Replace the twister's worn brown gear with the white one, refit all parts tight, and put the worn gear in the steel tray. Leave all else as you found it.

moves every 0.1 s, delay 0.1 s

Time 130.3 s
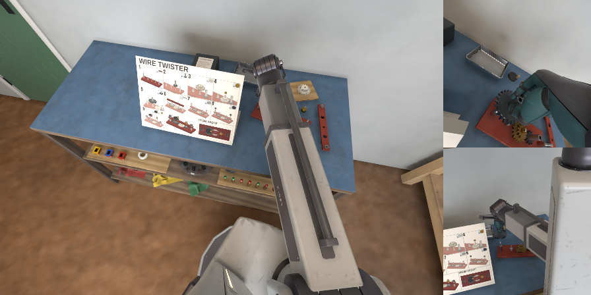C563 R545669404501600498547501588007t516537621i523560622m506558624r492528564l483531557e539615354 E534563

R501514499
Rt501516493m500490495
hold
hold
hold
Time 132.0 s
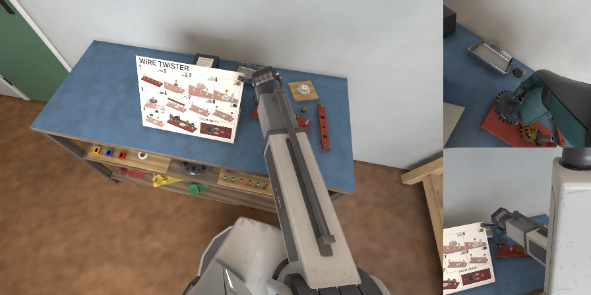C563 R545678404500600499546501589007t516537621i523559622m505558623r492528564l483531557e539625354 E534563

R501512500
R501511501t500512495i499496499m500492496
R502509501t500504499i500499500m500497499r500500499
R501507500t500499500i500501500m500501500r500500501l501500500
Rr499500500l500500499
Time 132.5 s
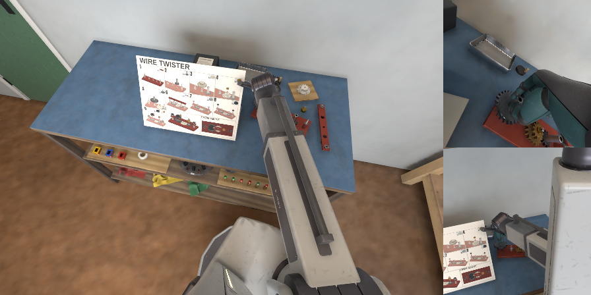C563 R545684404500600499546501589008t516537621i523560622m505559623r492528564l483531557e539630354 E534563

Rr500500499l499500500
Rm500499500r500500499l500500501
Ri500499500l500500501
Rt500500499i500501500m500501500
Rt500496499i500506500m500506499r500500501
Rt499494500i500509500m500510499r500501505l501500505
Rt499494501i500507501m501507499r500501505l501499507
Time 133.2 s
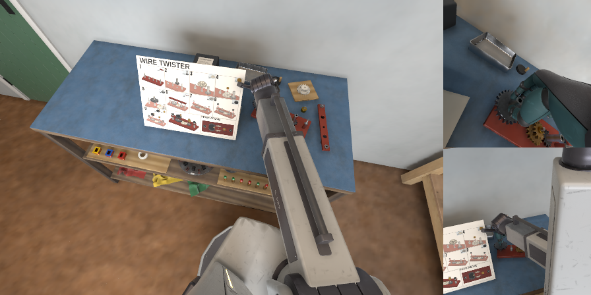C563 R545685404500600499546501589013t516534621i523562622m505561623r492528565l482531557e539631354 E534563

Rm501503500l500501507
Ri500500501m501499500r499502507l500501505
R502498501r499502507
R502487501i500498500l500501502
R501472500r500501503l500501506
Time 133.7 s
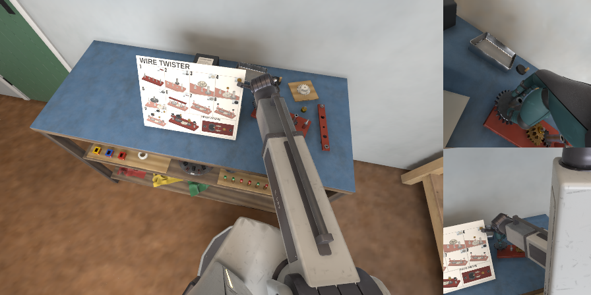C563 R545685404500600499546501589025t515528622i523569623m506567623r491531575l482531565e539631354 E534563

R501454499
R502443499t500498500i500501500m500502500
R506450498t500495500i500505500m500505500
R512469495t500492500i500508500m500509500
R521500490t500490500i500510500m500510500
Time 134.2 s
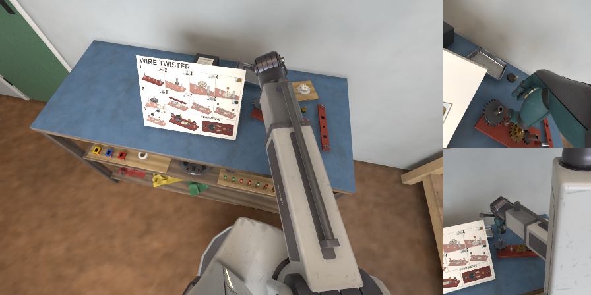C563 R546662404501600499547501588028t515526622i523569623m506569623r491532578l482532570e540611353 E534563

R528527486t500491500i500509500m500509500
R531537484
R531536484
R530535484
R528533485
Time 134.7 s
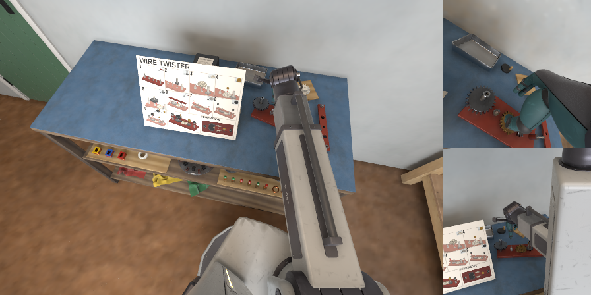C563 R560673396500600499546501589051t515515622i523580623m507581623r491532578l482532570e551620346 E534563

R524528488
R519521491
R511512495
hold
R502500500
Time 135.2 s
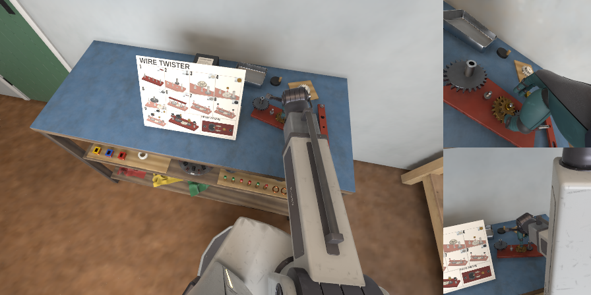C563 R570686391500600499546501589051t515515622i523581623m507581623r491532578l482532570e560631341 E534563

hold
R501501500500501500500
R501505500500507500500
R501510500500513500500
R501511500500516500500
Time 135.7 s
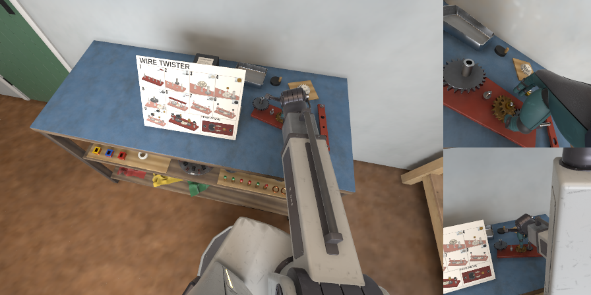C563 R571688391500600499553501585051t515515622i523581623m507581623r491532578l482532570e559632341 E534563

R501510500500516499500
R501509500500510499500
R500509500500503500500t500501500i500502500m500498500
R501508500t500504500i500499500m500495500
R501506500
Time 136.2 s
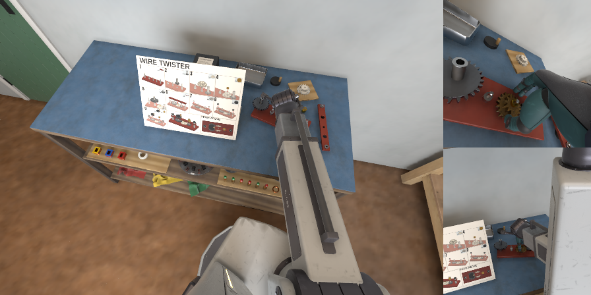C563 R571693391501600499568500574051t515515622i523582623m507580623r491532578l482532570e555637344 E534563

R501503500i500499500m500495500
Ri500499500m500495500
Rt500501500m500495500
Rt500502500m500495500
Ri500499500m500498500
Rt500504500m500501500
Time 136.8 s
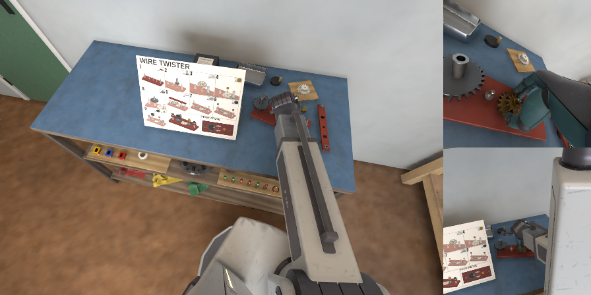C563 R571694391501600499567500574042t515519622i523580623m506572623r491532578l482532570e555638344 E534563

Rt500504500m500501500
Rt500504500i500504500
Rt500504500
Rt500506499i500500499m500495499r500499498l500501500
Rt501513496i500493499m500491497r500499496l501500497
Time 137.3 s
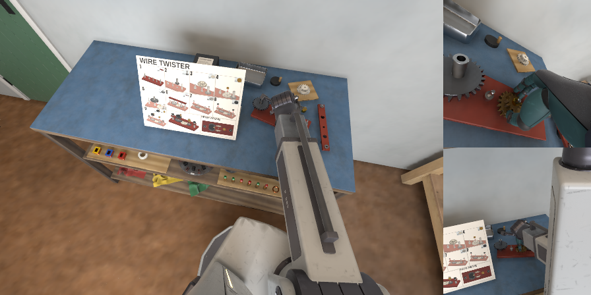C563 R571694391501600499567500574040t515523622i523582623m506573623r491532578l482532570e555638344 E534563

Rt502520493i499490499m499488496l501499496
Rr500499496l502499496
Rt501520494i500493500m500488497r500499496l501499496
Ri500494500m500488497r500499496l501500496
Rr500499496l501499496
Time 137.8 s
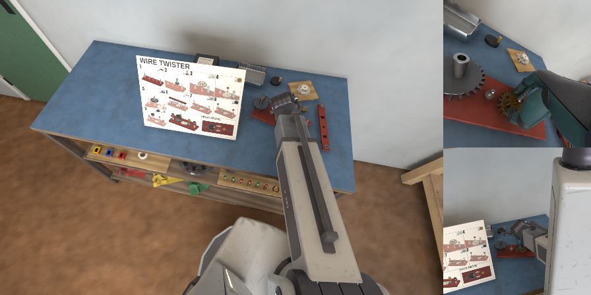C563 R570695390501600499567500574031t516526621i523575623m506569623r492530573l483531564e555638344 E534563

Rr500499496l501500496
Rr500499496l501500496
Rr500499496
R502499501r500499496l500500498
Rr500500496
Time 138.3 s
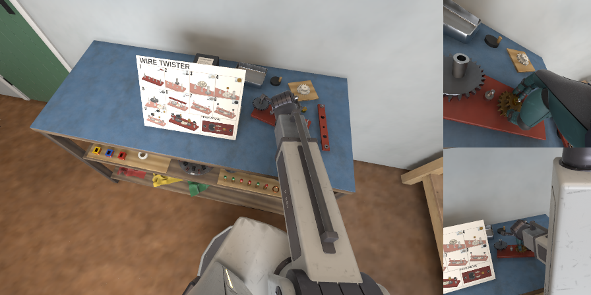C563 R571694391501600499567500574031t515526621i523574623m506569623r492529568l484531558e555638344 E534563

hold
hold
R501495501r500500497
R501490501
R501487501
R502487501
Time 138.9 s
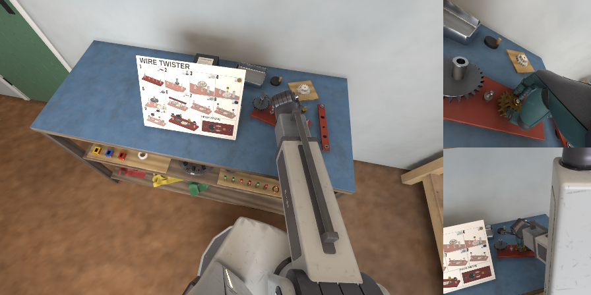C563 R570692391501600499567500574031t515526621i523574623m506569623r492529565l483531557e555637344 E534563

R502487501
R501487501
R501487501
R502487500
R502485500
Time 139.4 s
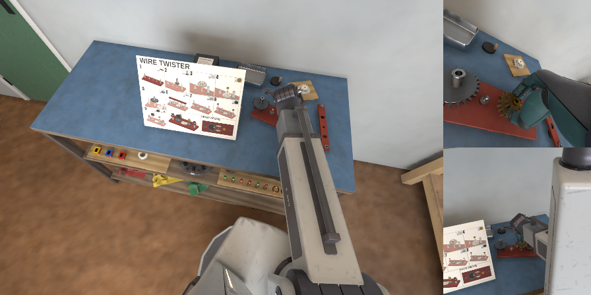C563 R570686391501600499567500574031t515526621i523574623m506569623r492528565l483531557e555631344 E534563

R501482502t501516495i499497499m500490496l500501500
R501483510500498500500t501512497i500498500m500491497
R501488520500495500500
R502503529500493500500i500497500m500491497
R502518536500492500500
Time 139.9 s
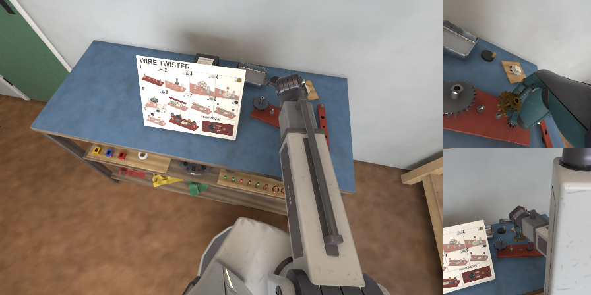C563 R571677395501600499565500576031t516526622i523575623m506570623r492529564l483531556e555624347 E534563

R502525540500492500500t500514496
R502526540501492501500t500516495i499496499m500490496
R502525537501492501500t501518494i499494499m500488496
R502522533501493500500t501519494
R502519526501494500500m499488496
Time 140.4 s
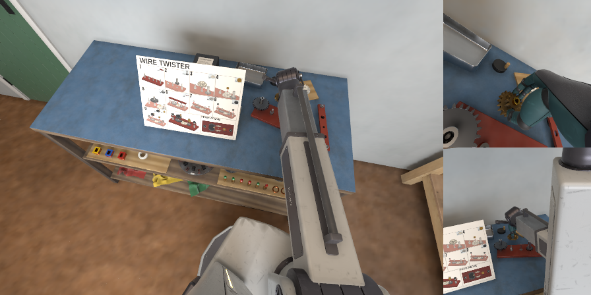C563 R571690415501600498552501585031t516526622i523575623m507570623r492529564l483531556e559635366 E534563

R502518519501496500500
R502515510501498500500
R501512503t501517494
R501507500t500514496i500496500m500490497
Rt500511497i500498500m500491497
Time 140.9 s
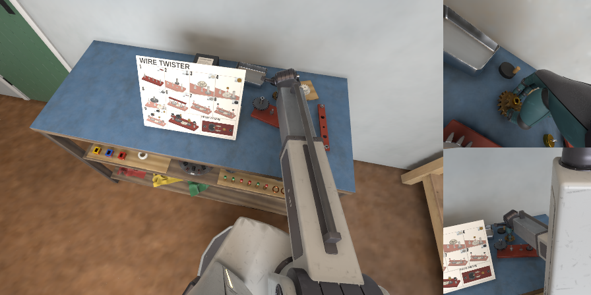C563 R571699424501600499547500588031t516527622i523575623m506570623r492529564l483531556e560643374 E534563

hold
Rt500511497
Rt500508498i500498500m500494498
Rt500503499i500499500m500498499
R501500500500499500500t500499500i500501500m500501500r500500499
Rr500500499
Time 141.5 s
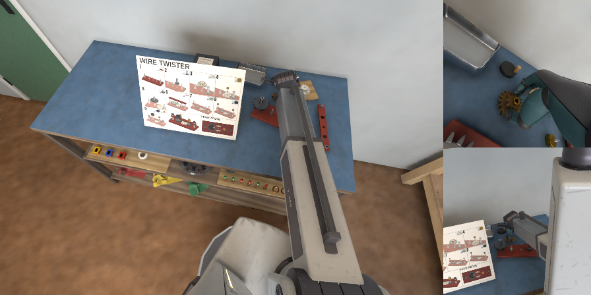C563 R571699424501600500547500588033t515525622i523576623m506571623r492529564l483531556e560643374 E534563

Ri500501500m500501500r499500500
Rt500499500i500501500m500501500r499500500
R501498500t500497500i500503500m500504500r500500501l500500501
R502489500t500491500i500507500m500509500r500500503l500499504
R506481501t500490500i500508500m500510500r500499506l500500508
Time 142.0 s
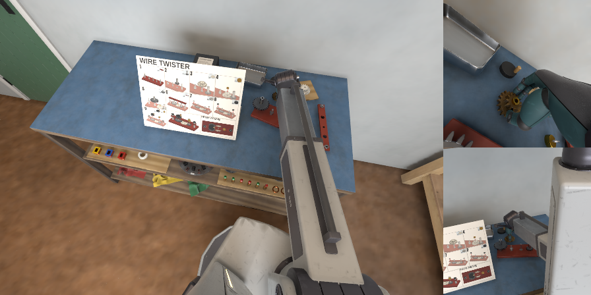C563 R571699424501600499546500589039t516523622i523578623m506574623r492529565l483531557e560643374 E534563

R519483505i500505500m500506500r500502509l500500505
R532488510i500501500l500501508
R539492513500501501500i500498500r500501504l500501505
R541494513i500497500r499501504l500501506
R541494512500500500500i500497500
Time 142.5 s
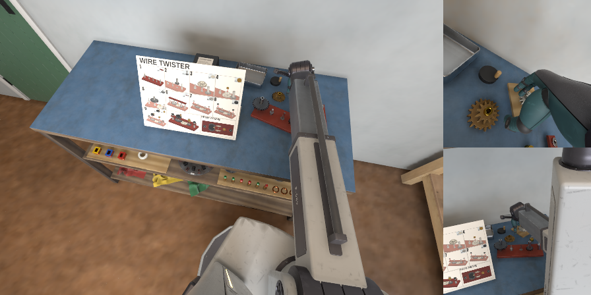C563 R584691429500600499547501588054t516514622i523583623m506582623r492530575l482532567e570637378 E534563

R538494512
R532495510r500501501l500501502
R525496507
R515498503
R505499501
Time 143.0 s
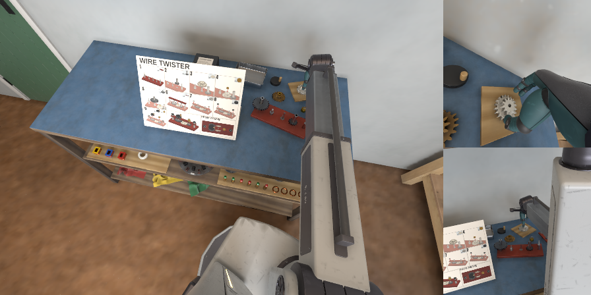C563 R601689434500600499546501589053t515514622i523581623m506582623r491532578l482532570e586634384 E534563

hold
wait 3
R500500499
hold
hold
hold
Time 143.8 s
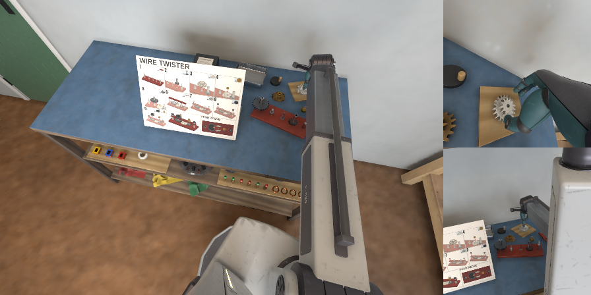C563 R601689434501600499546500589053t515514622i523581623m506582623r491532578l482533570e587634384 E534563

R501507500500505500500
R502514501500509500500
R502515501500508500500
R502512500500506500500t499501500i500498500m500498500
R501511500t500504500i500495500m500495500
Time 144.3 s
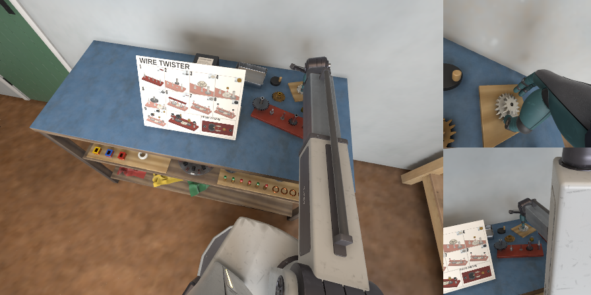C563 R602694435501600499555500583053t515514622i523581623m506582623r491532578l482533570e585638386 E534563

R501509500m500495500
R501505500t500504500i500495500m500495500
Ri500495500m500495500
Ri500495500m500495500
Rt500502500i500495500m500495500
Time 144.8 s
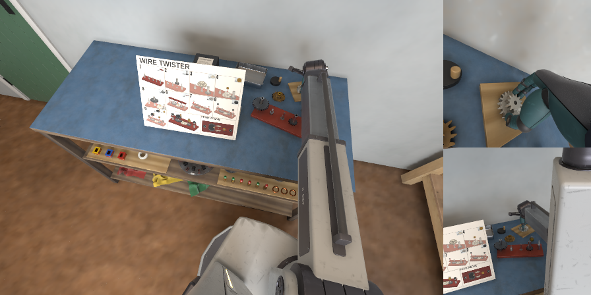C563 R602697435501600499557500582041t515518622i523574623m506574623r491532578l482533570e585642386 E534563

Rt500503500i500501500m500495500
Rt500504500m500500499
Rt500505500m500501500
Rt500504499i500497499m500497499
R501499500t501511497i500492499m500492498r500499496l501499498
Rt502518495i499489499m499488497l501499496
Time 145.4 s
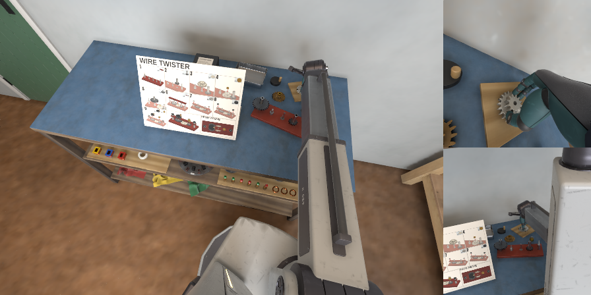C563 R602697435501600499557500582036t515521622i524572623m506572623r491532578l482533570e585642386 E534563

Rr500499496l502499496
Rt501514497i499494499m500493498r500499496l502499496
R501497500r500499496l501500496
R501493500r500499496l501499496
R497491494r500499496l501499496
